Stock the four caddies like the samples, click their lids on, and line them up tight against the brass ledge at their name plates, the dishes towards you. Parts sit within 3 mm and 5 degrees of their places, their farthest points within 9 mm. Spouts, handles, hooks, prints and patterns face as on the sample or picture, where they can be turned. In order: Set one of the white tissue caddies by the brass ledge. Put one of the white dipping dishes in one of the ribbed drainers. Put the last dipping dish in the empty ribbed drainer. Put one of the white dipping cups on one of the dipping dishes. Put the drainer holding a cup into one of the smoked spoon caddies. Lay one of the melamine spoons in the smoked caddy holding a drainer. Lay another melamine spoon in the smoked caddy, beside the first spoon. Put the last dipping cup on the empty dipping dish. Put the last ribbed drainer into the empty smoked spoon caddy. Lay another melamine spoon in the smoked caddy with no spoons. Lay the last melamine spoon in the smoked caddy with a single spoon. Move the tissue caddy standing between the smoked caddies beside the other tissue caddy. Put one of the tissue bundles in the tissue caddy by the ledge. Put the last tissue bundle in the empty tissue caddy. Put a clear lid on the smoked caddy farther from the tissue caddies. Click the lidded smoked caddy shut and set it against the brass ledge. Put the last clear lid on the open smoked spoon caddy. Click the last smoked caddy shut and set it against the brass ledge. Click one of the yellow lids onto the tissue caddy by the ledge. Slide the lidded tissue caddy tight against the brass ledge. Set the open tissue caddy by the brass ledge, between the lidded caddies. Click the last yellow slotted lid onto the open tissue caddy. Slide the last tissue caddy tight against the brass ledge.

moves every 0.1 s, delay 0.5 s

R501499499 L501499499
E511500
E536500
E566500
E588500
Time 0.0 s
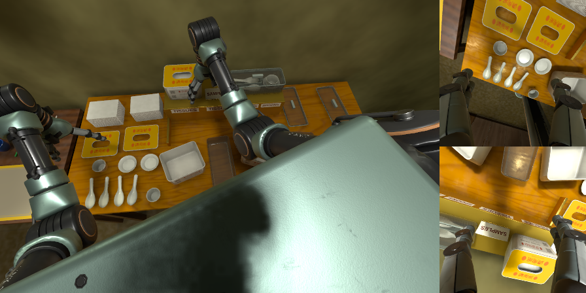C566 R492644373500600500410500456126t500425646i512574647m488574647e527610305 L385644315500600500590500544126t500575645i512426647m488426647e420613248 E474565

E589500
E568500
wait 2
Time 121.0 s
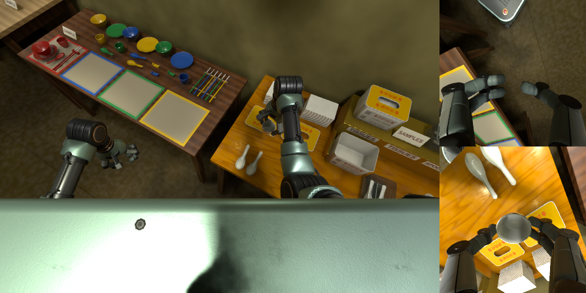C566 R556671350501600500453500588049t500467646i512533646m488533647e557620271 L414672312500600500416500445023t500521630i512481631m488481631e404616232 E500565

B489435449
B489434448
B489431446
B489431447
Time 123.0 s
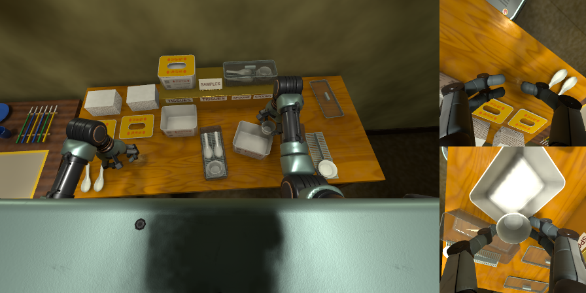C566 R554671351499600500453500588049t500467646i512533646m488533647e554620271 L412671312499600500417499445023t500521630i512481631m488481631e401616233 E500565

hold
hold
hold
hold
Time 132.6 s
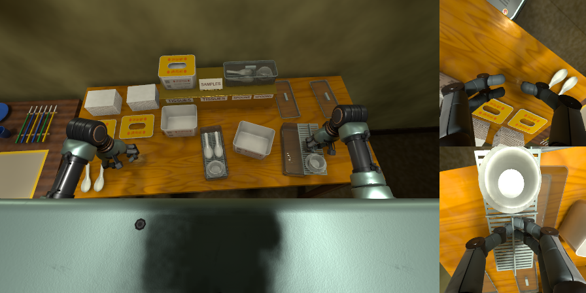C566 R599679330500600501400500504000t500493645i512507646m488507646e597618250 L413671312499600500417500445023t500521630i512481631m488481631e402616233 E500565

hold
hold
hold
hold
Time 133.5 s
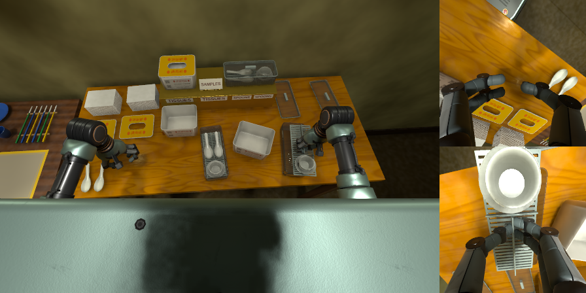C566 R592681330499600500400499507000t500493645i512507646m488507646e590621250 L413671312499600500417500445023t500521630i512481631m488481631e402616233 E500565

R496522506
R499527501
R501528498
R501523499t500514493i500488494m500488494
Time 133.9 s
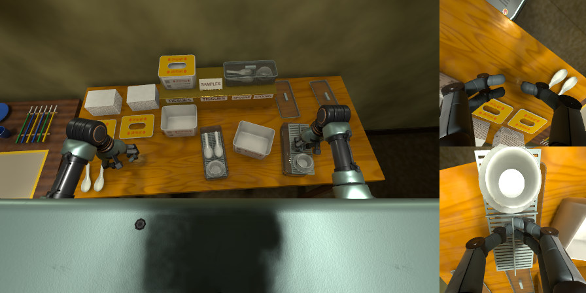C566 R590682333500600500400500507000t500493645i512507646m488507646e587622253 L413671312499600500417500445023t500521630i512481631m488481631e402616233 E500565

R500517499t500505498i500496498m500496498
R500511499t500499500i500501500m500501500
Rt500498500i500502500m500502500
R500500499
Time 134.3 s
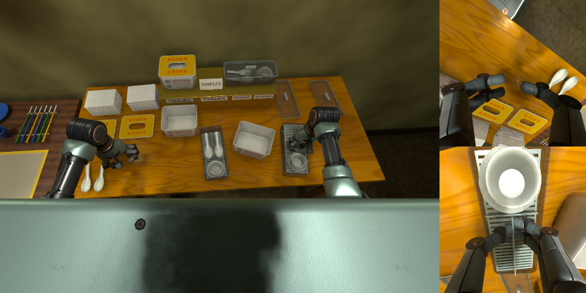C566 R588691335500600499400500507000t500493645i512507646m488507646e583622257 L413671312500600500417500445023t500521630i512481631m488481631e403616233 E500565

hold
hold
hold
hold
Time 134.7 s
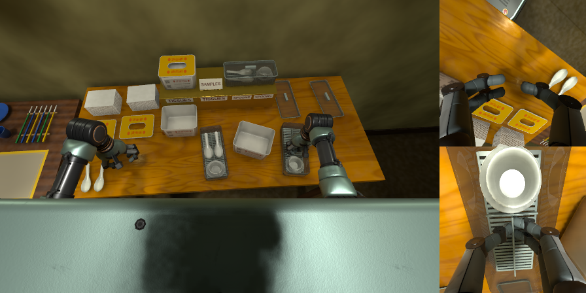C566 R588700336500600500400500507000t500492645i512508646m488508646e581623258 L413671312499600500417500445023t500521630i512481631m488481631e402616233 E500565

hold
Rt500504500i500495500m500496500
hold
Rt500499500m500496500
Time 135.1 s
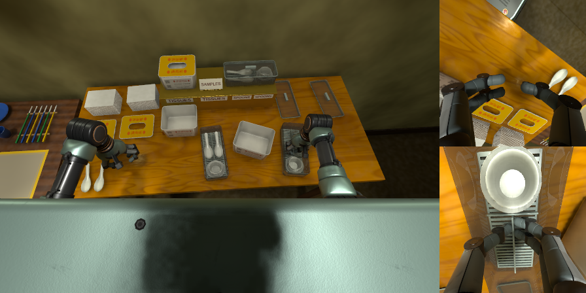C566 R588700336500600500400500507002t500490645i512510646m488510646e581623259 L413671312499600500417500445023t500521630i512481631m488481631e402616233 E500565

Rt500503499i500498499m500498499
Rt500507496i500495497m500496497
Rt500512494i500494496m500494496
Rm500494497
Rt500510496i500492497m500493498
hold
Rm500493497
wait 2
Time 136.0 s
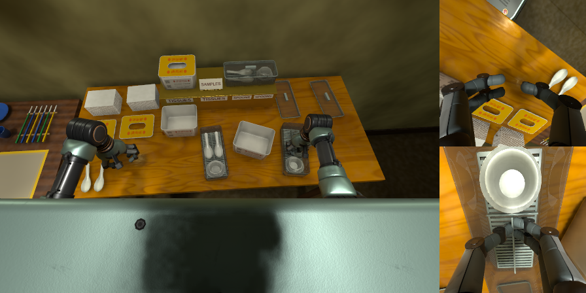C566 R588700336500600500400500507000t500492645i512508646m488508646e581623259 L413671312499600500417500445023t500521630i512481631m488481631e402616233 E500565

R501499499501501500500
R501499498
R501499498
Rt500505498i500496499m500496499
Rt500499500i500499500m500499500
Rt500498500i500501500m500501500
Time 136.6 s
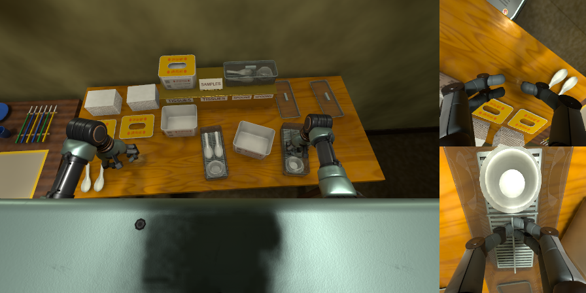C566 R588700336500600500400500507000t500492645i512508647m488508646e581623259 L413671312499600500417500445023t500521630i512481631m488481631e402616233 E500565

Rt500498500i500502500m500502500
hold
hold
hold
Rt500499500i500501500
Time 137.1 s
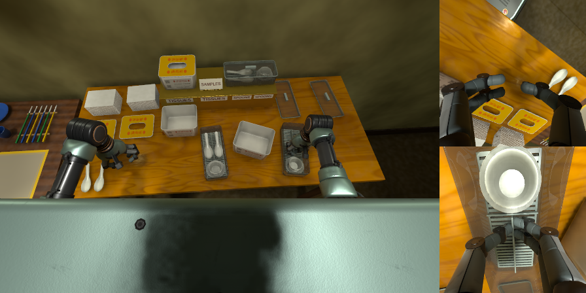C566 R589700335500600501400500508000t500491645i512508647m488508647e581623258 L413671312499600500417500445023t500521630i512481631m488481631e402616233 E500565

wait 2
R500493499 L493502499500501500500
R500486499m500501500 L483506500501503500500
R500476499 L471511501502505500500
R500468499 L461515502502507500500
R500467495 L454517502503510500500
R502469489 L450519502504512500500
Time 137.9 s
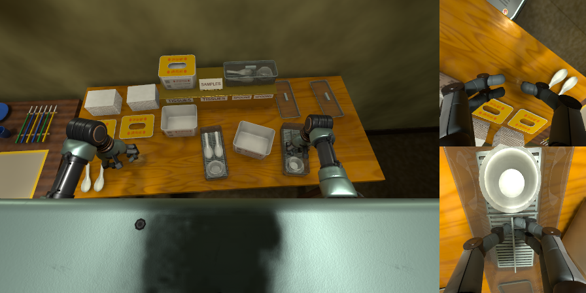C566 R589700335500600501400500508005t500489645i512511647m488510647e581623258 L413671312500600500416500445023t500521630i512481631m488481631e402616233 E500565

R505472476499500500500 L449519502504513501500
R507475464 L449519502504513501500
R509477458 L449519503504513501500
R508480460499500501500 L451519502504512502500
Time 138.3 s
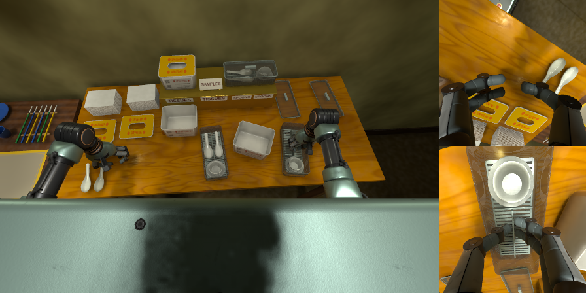C566 R589689335500600501400500508005t500489645i512511647m488511647e583623256 L399677313500600502412501453023t500521630i512481631m488481631e394610233 E500565

R506485469 L454519503503510502500
R504490479 L459520503503508501500
R502495489 L471519502502506501500
R501498497 L484515500
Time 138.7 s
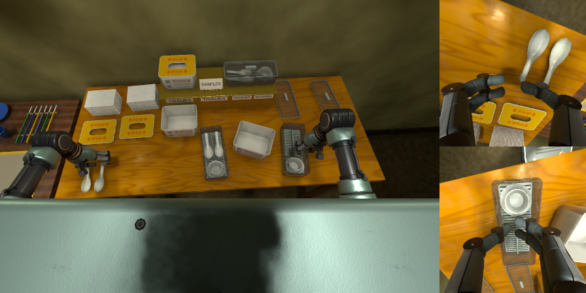C566 R591677324501600500400501508005t500489645i512511647m488511647e591622246 L377686315500600508404503471023t500521630i512481631m488481631e387603234 E500565

L494508499500501501500
hold
hold
hold
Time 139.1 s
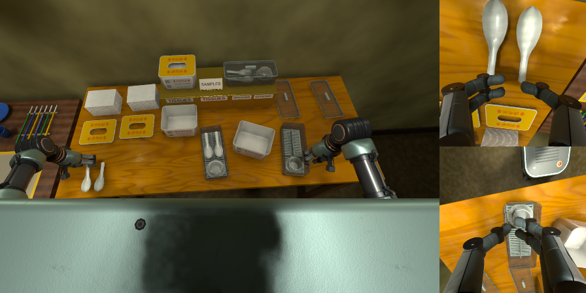C566 R593671313500600500400500508005t500489645i512511647m488511647e602617235 L358695317501599512401503484023t500521630i512481631m488481631e386603243 E500565

L500499499
hold
hold
R501500499
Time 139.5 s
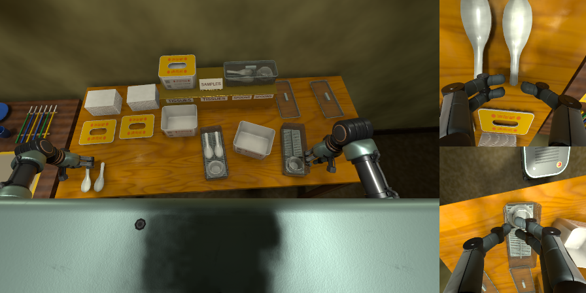C566 R593671312500600499400500508005t500489645i512511647m488511647e604616233 L355698316500599512401502486023t500521630i512481631m488481631e388605246 E500565

hold
R501500499
hold
hold
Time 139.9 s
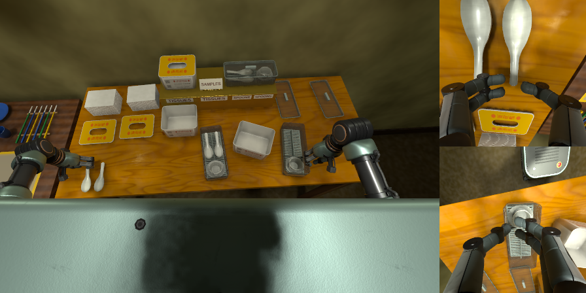C566 R593671312500600499400500508005t500489645i512511647m488511647e603616234 L355698316500599512401502486023t500521630i512481631m488481631e388605246 E500565

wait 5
L502499499
hold
hold
hold
L500505499
L500512499
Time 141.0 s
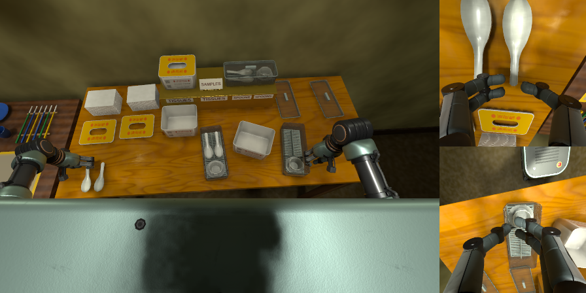C566 R593671312500600499400500508005t500489645i512511647m488511647e603616234 L355698316500599512401502486023t500521630i512481631m488481631e388605246 E500565

L500515500
L500512500501499501500
L500507499
L500501498500500500500
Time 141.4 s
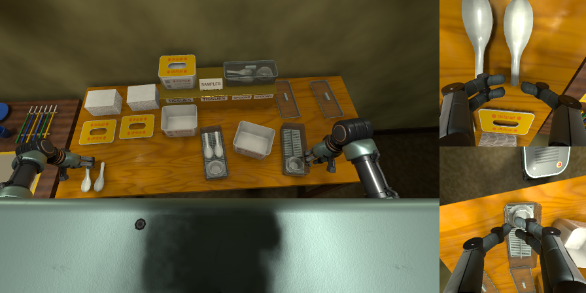C566 R593671312500600499400500508005t500489645i512511647m488511647e603616234 L355698316500599512401502486023t500521630i512481631m488481631e388605246 E500565

L500498499
Lt500495500i500505500m500505500
Lt500494500
Li500506500m500505500
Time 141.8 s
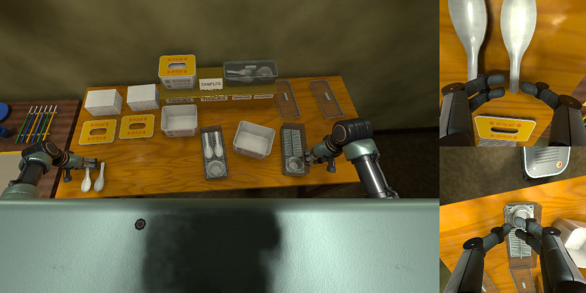C566 R593671312500600499400500508005t500489645i512511647m488511647e603616234 L355704317500599513401502485023t500521630i512481631m488481631e391607250 E500565

Lt500496499i500506499m500506499
Li500506500m500505500
Lt500497500i500505500m500505500
Lt500497500i500505500m500505500
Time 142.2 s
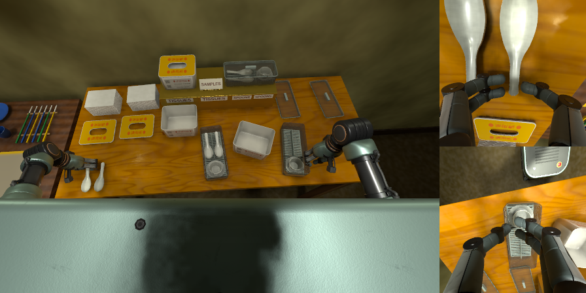C566 R593671312500600499400500508005t500489645i512511647m488511647e603616234 L355704317500599513401502485021t500520630i512482631m488482631e392607250 E500565

Lt500501500i500501500m500505500
Lt500500499i500501499m500503499
Lt500498498i500502498m500501498
Lt500497498m500500499
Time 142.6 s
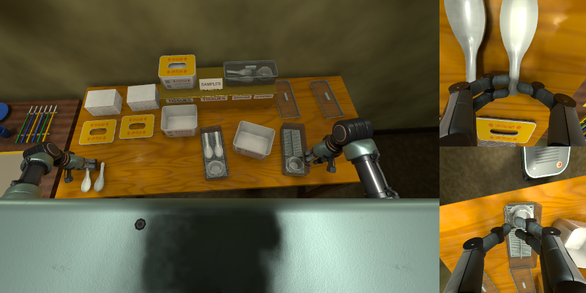C566 R593671312500600499400500508005t500489645i512511647m488511647e603616234 L355704317500599512401502485009t500514630i512489631m488488631e392607250 E500565

Lt500496498i500502499
Lt500497499
Li500503499
hold
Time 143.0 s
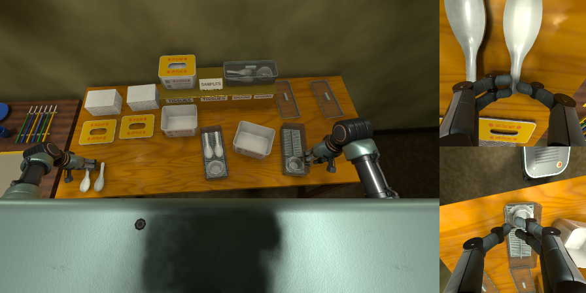C566 R593671312500600499400500508005t500489645i512511647m488511647e603616234 L355704317500599512401502485005t500514630i512491631m488493631e392607250 E500565

L501498499
L501491499
L503483500
L513476504502501500500
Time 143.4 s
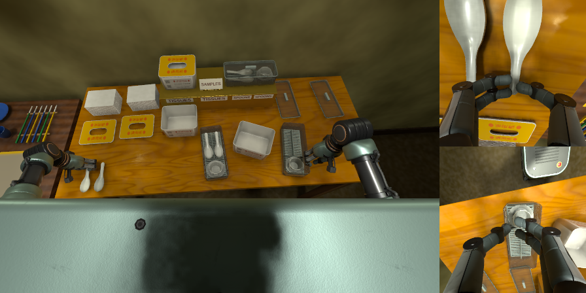C566 R593671312500600499400500508005t500489645i512511647m488511647e603616234 L355704317500599512401502485005t500513630i512491631m488492631e392607250 E500565

L526472507503501499500
L540474511504502499500
L552477516506503499500
L557480518507503498500
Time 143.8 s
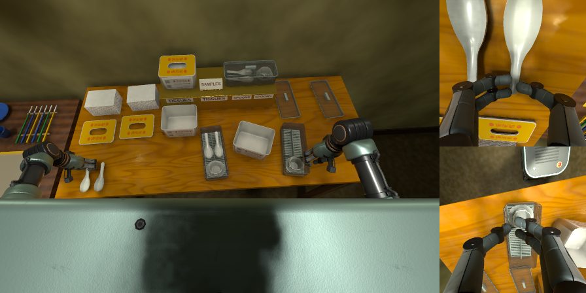C566 R593671312500600499400500508005t500489645i512511647m488511647e603616234 L355703316500599513401502485005t500513630i512491631m488492631e391607249 E500565

L558480518508504498500
L557481518508504498500
L556480518508504498500
L556480518509504498500
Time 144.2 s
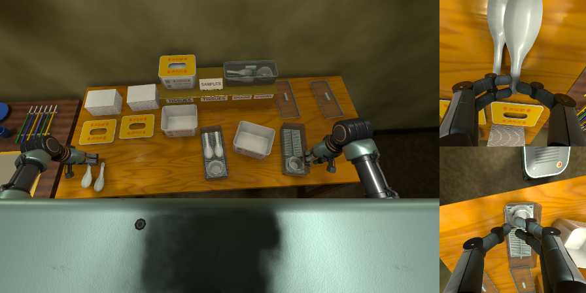C566 R593671312500600499400500508005t500489645i512511647m488511647e604616234 L365693320500599516401502487005t500513630i512491631m488492631e388604240 E500565

L556481517509504498500
L557480518509504499500
L558480519509504499500
L557480518509504499500
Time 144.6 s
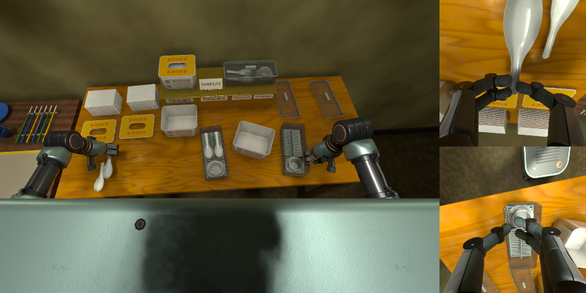C566 R593672312500600499400500508005t500489645i512511647m488511647e603616234 L390684328503596527400506493005t500513630i512491631m488492631e392609235 E500565

L557480518508504499500
L554481517507503499500
L548483515506502499500
L537487511505502500500
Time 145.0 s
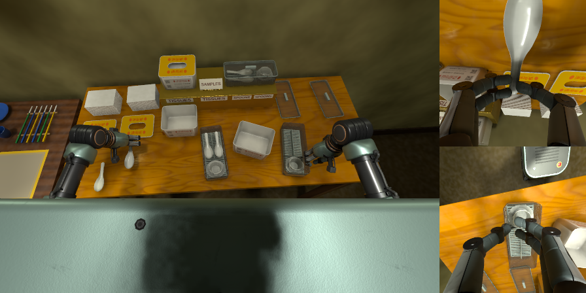C566 R593671312500600499400500508005t500489645i512511647m488511647e603616234 L414676337507592539400508500005t500513630i512491631m488492631e405618235 E500565

L526490508
L512495503
hold
hold
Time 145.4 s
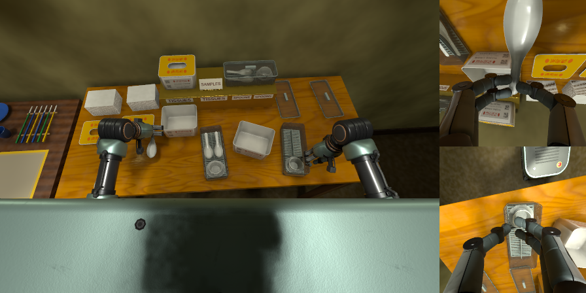C566 R593672312500600499400500508005t500489645i512511647m488511647e603616234 L438668345510587549401509506005t500513630i512491631m488492631e428626237 E500565

hold
hold
hold
hold
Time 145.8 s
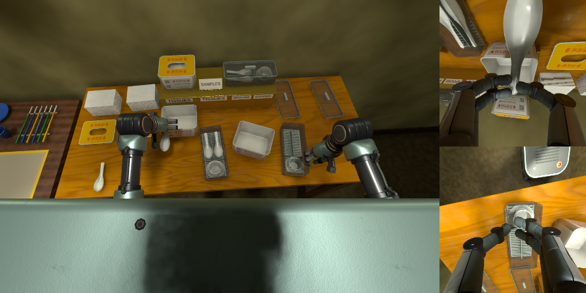C566 R593672312500600499400500508005t500489645i512511647m488511647e603616234 L450664349511584553401508508005t500513630i512491631m488492631e443627240 E500565

L499500499
hold
hold
hold
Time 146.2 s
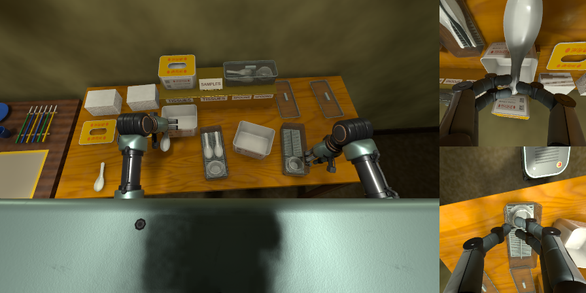C566 R593672312500600499400500508005t500489645i512511647m488511647e603616234 L450664349511584553401508508005t500513630i512491631m488492631e443627240 E500565

B500498500
B500493500
B501485500
B502476500
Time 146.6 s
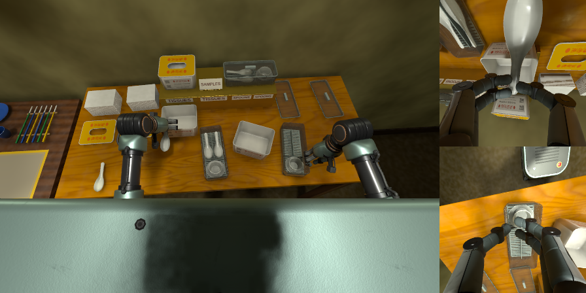C566 R593672312500600499400500508005t500489645i512511647m488511647e603616234 L450664349511584553401508508005t500513630i512491631m488492631e443627240 E500565

B502468500
B502462500
B503455500
B503448499
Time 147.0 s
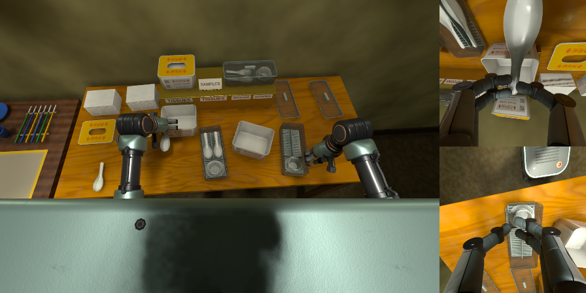C566 R593671312500600499400500508005t500489645i512511647m488511647e604616234 L450664349512584553401509508005t500513630i512491631m488492631e443627240 E500565

B503444499
B503439500
B504436500
B504431500
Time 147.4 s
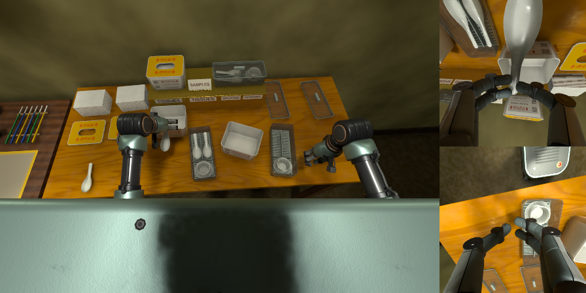C566 R593671312500600499400500508005t500489645i512511647m488511647e601616234 L450664349511584553401509508005t500513630i512491631m488492631e441627240 E500565

B505428499
B505429499
B504428500
B504430500
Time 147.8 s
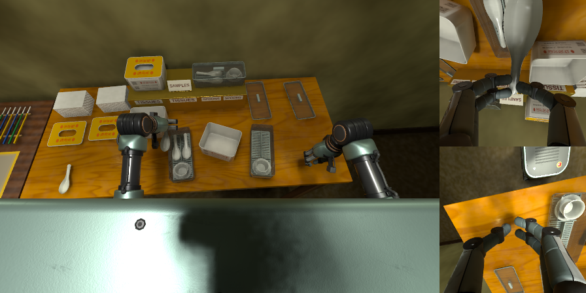C566 R593671312500600499400500508005t500489645i512511647m488511647e600616234 L450664349511584553401509508005t500513630i512491631m488492631e440627240 E500565

B504430500
B504433500
B504436500
B504439499
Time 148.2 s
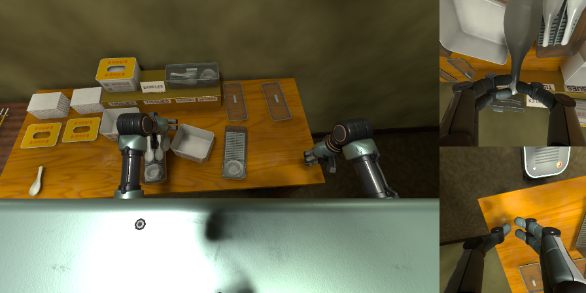C566 R593672312500600499400500508005t500489645i512511647m488511647e599616233 L450664349511584553401508508005t500513630i512491631m488492631e439627240 E500565

B503445499
B503450500
B502457500
B502462500
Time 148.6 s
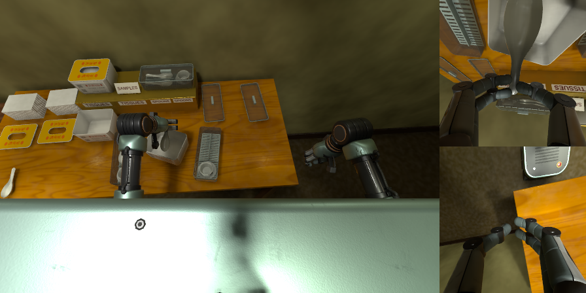C566 R593672312500600499400500508005t500489645i512511647m488511647e599616234 L450664349511584553401508508005t500513630i512491631m488492631e439627240 E500565

B502471500
B502479500
B501487500
B500494500
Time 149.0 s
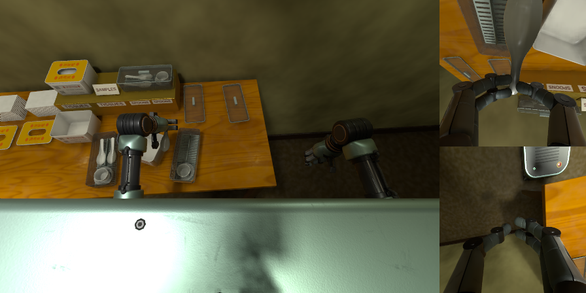C566 R592672312500600499400500508005t500489645i512511647m488511647e599616233 L449664349511584553401508508005t500513630i512491631m488492631e439627239 E500565

hold
hold
hold
hold
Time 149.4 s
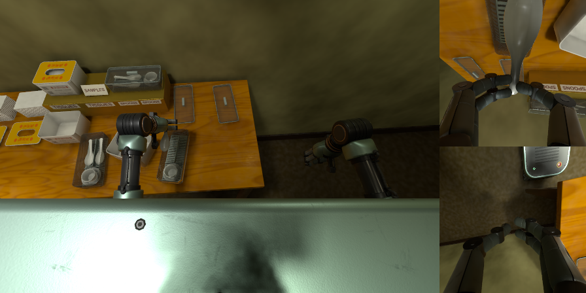C566 R592672312500600499400500508005t500489645i512511647m488511647e601616234 L449664349511584553401508508005t500513630i512491631m488492631e440627240 E500565

hold
hold
hold
hold
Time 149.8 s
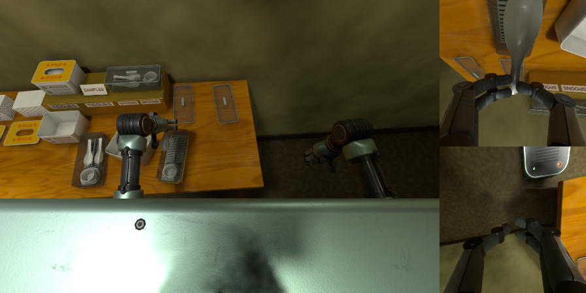C566 R593671312500600499400500508005t500489645i512511647m488511647e603616234 L450664349511584553401508508005t500513630i512491631m488492631e443627240 E500565

L497505499
L496511498
L494518498
L493522498500499499500
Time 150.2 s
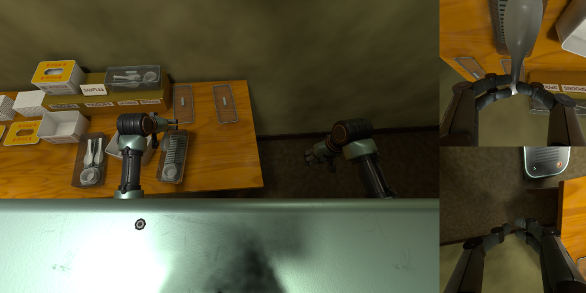C566 R593672312500600499400500508005t500489645i512511647m488511647e603616234 L450664349511584553401508508005t500513630i512491631m488492631e443627240 E500565

L494520499
L496514499
L498507499
hold
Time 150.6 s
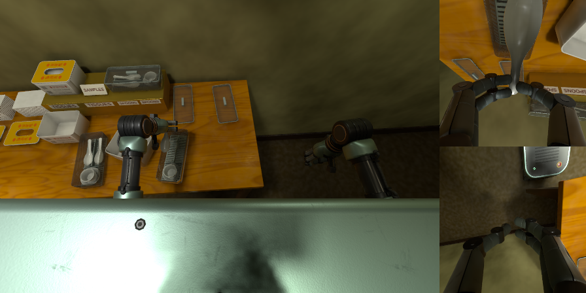C566 R593672312500600499400500508005t500489645i512511647m488511647e603616234 L449667349511584553401508508005t500513630i512491631m488492631e442627239 E500565

hold
hold
hold
hold
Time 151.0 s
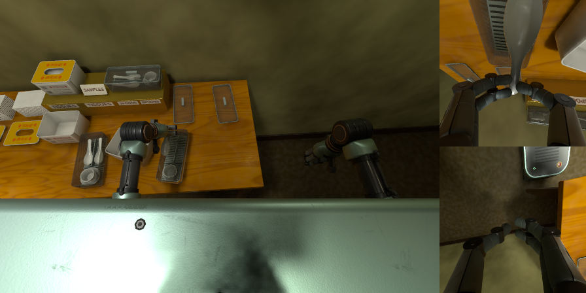C566 R593672312500600499400500508005t500489645i512511647m488511647e603616234 L447675349512584552401509507005t500513630i512491631m488492631e440627239 E500565

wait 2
L500508500500500501500
L500518501499500501500
L500528501
L499533500
L499528499
L499520499
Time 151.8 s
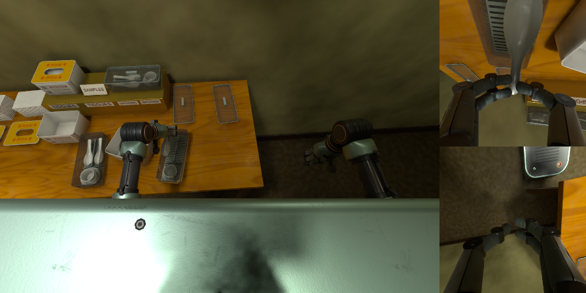C566 R593672312500600499400500508005t500489645i512511647m488511647e603616234 L447676349511584553401509507005t500513630i512491631m488492631e440627239 E500565

L500509499
L500503498
hold
hold
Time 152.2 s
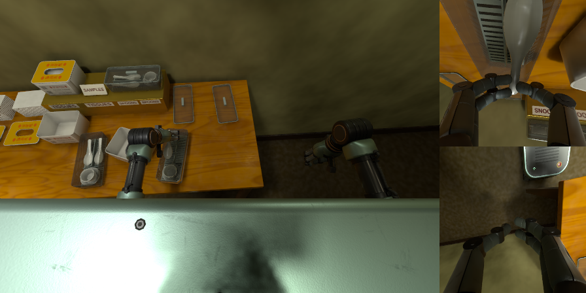C566 R593672312500600499400500508005t500489645i512511647m488511647e603616234 L447688349511585551401508507005t500513630i512491631m488492631e440627240 E500565

Lt500498499
Lt500499500i500501500
Lt500501500i500499500m500499500
Lt500502500i500497500m500497500
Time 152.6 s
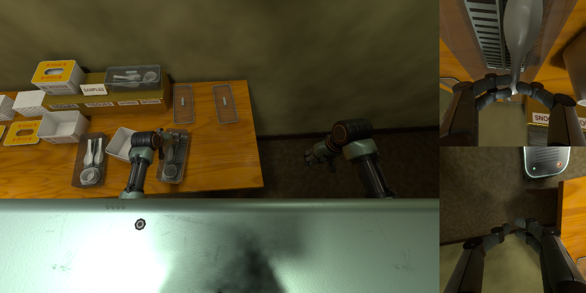C566 R593672312500600499400500508005t500489645i512511647m488511647e603616234 L447692349511585552401508507005t500513630i512491631m488492631e441627241 E500565

Lt500504500i500496500m500496500
Lt500508500i500491500m500491500
Lt500505500i500492500m500491500
hold
hold
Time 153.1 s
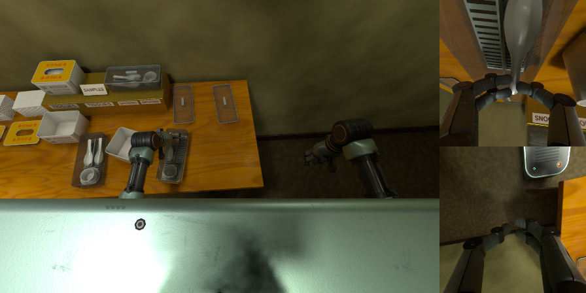C566 R593672312500600499400500508005t500489645i512511647m488511647e603616234 L447692349511585552401508507006t500514630i512491631m488491631e441627241 E500565

hold
hold
hold
hold
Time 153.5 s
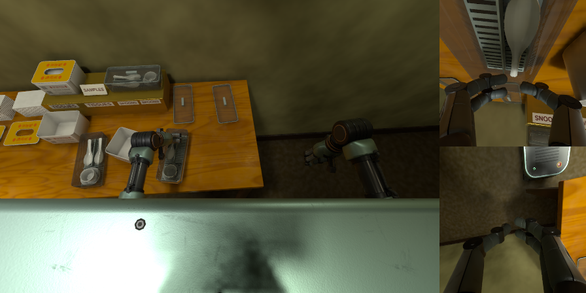C566 R593672312500600499400500508005t500489645i512511647m488511647e603616234 L447692349511585552401508507020t500520630i512483631m488483631e441627241 E500565

hold
L500493499
L500486499500499500500t500503500i500497500m500497500
L500482498498495497500t500511500i500488500m500489500
L500483496496489494500t500516505i500480509m500481509
L499487494494481490500t500519513i500476515m500476515
L500491492492474487500t500526514i500475513m500475513
